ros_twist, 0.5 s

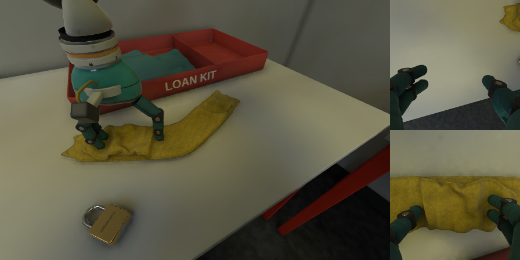R 413 -91 819, 1 1 -100, 56 83 1, 93, tips 0 -56 145, 12 54 147, -12 54 147. L 424 219 987, 15 -10 -98, -52 -85 1, 78, tips 0 48 146, 12 -47 147, -12 -47 147. Base. Head -40 45. Camera 170 -52 1047, 54 -46 -71, -64 -77 0

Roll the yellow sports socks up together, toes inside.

right_twist: {linear: {x: 0.006, y: 0.010, z: -0.001}, angular: {x: 0.00, y: 0.00, z: 0.00}}
right_gripper: {position: 0.115}
right_thumb: {thumb_x: 0.000, thumb_y: -0.020, thumb_z: -0.002}
right_index: {index_x: 0.000, index_y: 0.019, index_z: -0.002}
right_middle: {middle_x: 0.000, middle_y: 0.018, middle_z: -0.002}
left_twist: {linear: {x: 0.000, y: 0.000, z: 0.000}, angular: {x: 0.00, y: 0.00, z: 0.00}}
left_gripper: {position: 0.078}
left_thumb: {thumb_x: 0.000, thumb_y: 0.000, thumb_z: 0.000}
left_index: {index_x: 0.000, index_y: 0.000, index_z: 0.000}
left_middle: {middle_x: 0.000, middle_y: 0.000, middle_z: 0.000}
cmd_vel: {linear: {x: 0.000, y: 0.000}, angular: {z: 0.000}}
head: {pan: 0.00, tilt: 0.00}
